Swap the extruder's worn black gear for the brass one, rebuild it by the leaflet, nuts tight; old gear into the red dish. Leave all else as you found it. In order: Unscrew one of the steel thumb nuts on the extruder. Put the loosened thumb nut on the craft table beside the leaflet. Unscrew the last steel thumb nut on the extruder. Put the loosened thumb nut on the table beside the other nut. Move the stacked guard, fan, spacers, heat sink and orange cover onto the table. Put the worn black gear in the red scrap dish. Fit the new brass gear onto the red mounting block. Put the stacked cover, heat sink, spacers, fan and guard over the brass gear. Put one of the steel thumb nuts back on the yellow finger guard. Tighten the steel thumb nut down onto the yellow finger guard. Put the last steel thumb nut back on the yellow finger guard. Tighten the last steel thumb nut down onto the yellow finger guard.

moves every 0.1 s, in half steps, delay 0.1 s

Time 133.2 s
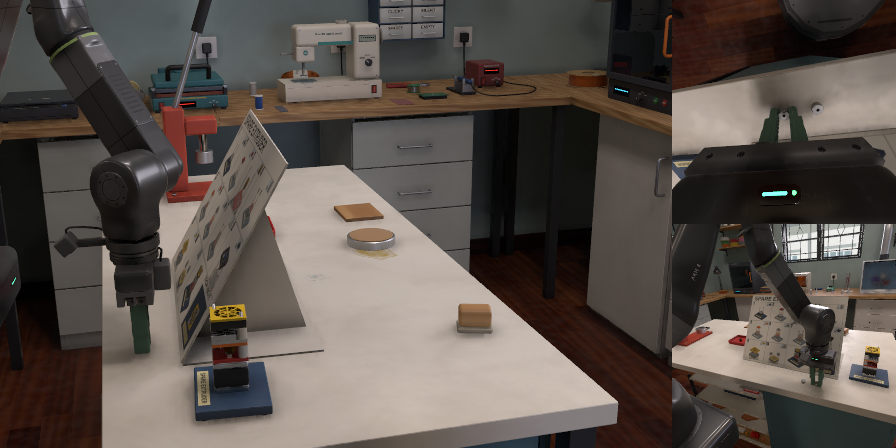C517 R432629526500600501485499599014e400488556

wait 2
R498476502
R498452502
R498426502
R498408500
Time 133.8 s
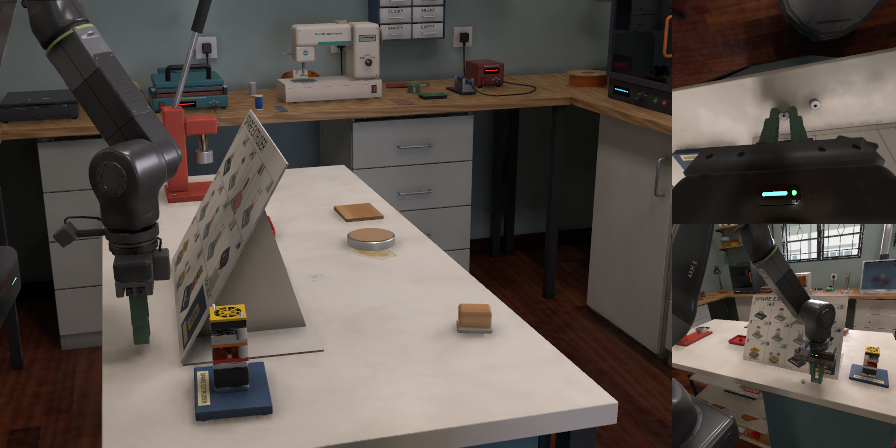C517 R431624526500600501485500599014e396485557

R500398500500498502500
R504400496500490502500
R519416481500464500500
R538438464500436500500
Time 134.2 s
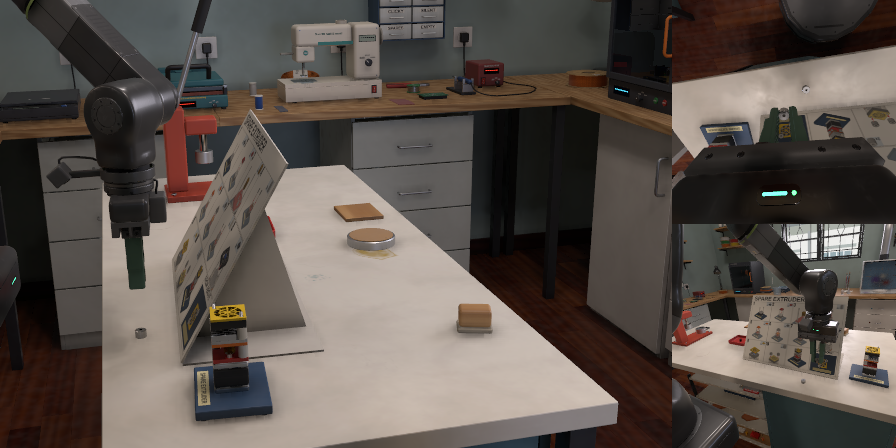C517 R432603525500600500482500598014e382476563

R550468452500418500500
R553490448500410500500
R553498446498408500500
R553498446498408498500
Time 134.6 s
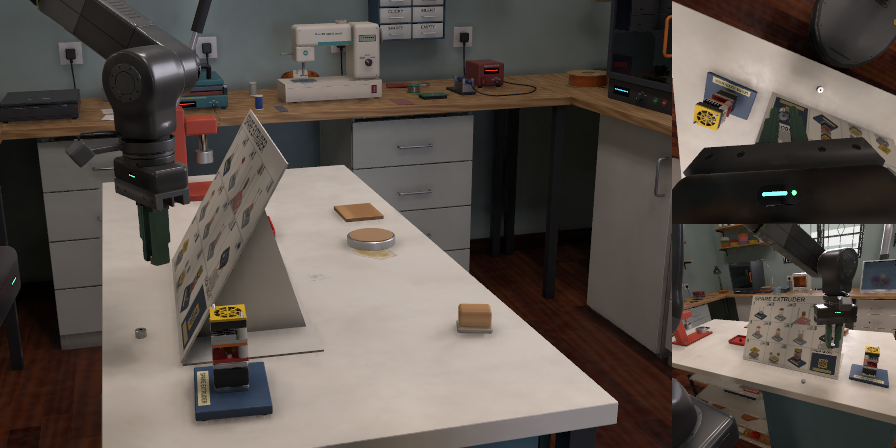C517 R442594516500600501431499572014e384478559

R555500449500408498500
R555500449500408500500
R553498448498408500500
R553498448498410498500
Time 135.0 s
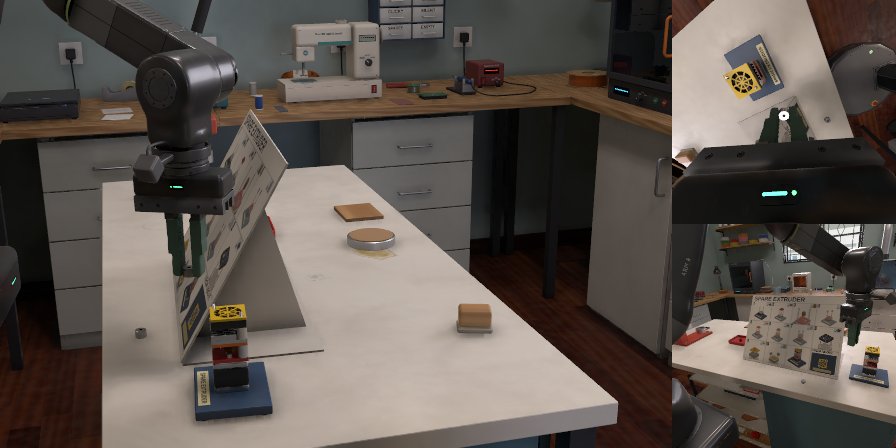C517 R454594504499600501401499511014e394486552

R550498450500412498500
R546498454500416498500
R536498464500434498500
R525498477498456500500
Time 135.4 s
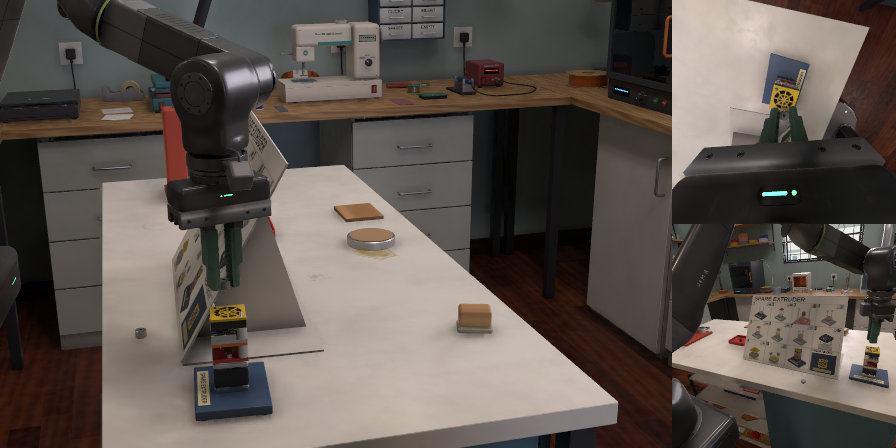C517 R466594492500600500415500447014e402494545

R513498487498474500500
R506498494500486498500
R502498498500494498500
hold
